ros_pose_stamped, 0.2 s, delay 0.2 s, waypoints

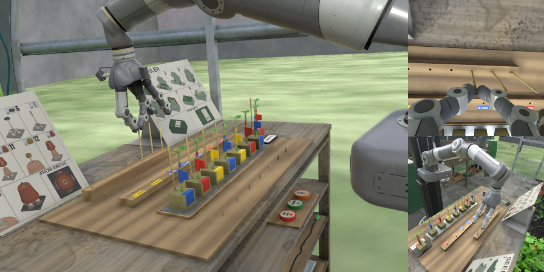R 799 -12 149, -2 -7 -100, 18 -98 7, 0, tips 0 -12 176, 30 111 168, 0 11 179, -30 110 168. Camera -17 679 381, 62 -74 -26, -78 -62 -8
pose: {position: {x: 0.7992, y: -0.0119, z: 0.1491}, orientation: {x: 0.995, y: 0.091, z: -0.012, w: 0.035}}
gripper: {position: 0.0000}
thumb: {thumb_x: 0.0000, thumb_y: -0.0123, thumb_z: 0.1762}
index: {index_x: 0.0303, index_y: 0.1108, index_z: 0.1679}
middle: {middle_x: 0.0000, middle_y: 0.0105, middle_z: 0.1787}
ring: {ring_x: -0.0303, ring_y: 0.1105, ring_z: 0.1682}

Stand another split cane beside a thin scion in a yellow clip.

pose: {position: {x: 0.7998, y: -0.0119, z: 0.1590}, orientation: {x: 0.995, y: 0.086, z: -0.009, w: 0.040}}
thumb: {thumb_x: 0.0000, thumb_y: -0.0072, thumb_z: 0.1743}
index: {index_x: 0.0303, index_y: 0.1077, index_z: 0.1700}
middle: {middle_x: 0.0000, middle_y: 0.0025, middle_z: 0.1758}
ring: {ring_x: -0.0303, ring_y: 0.1061, ring_z: 0.1702}
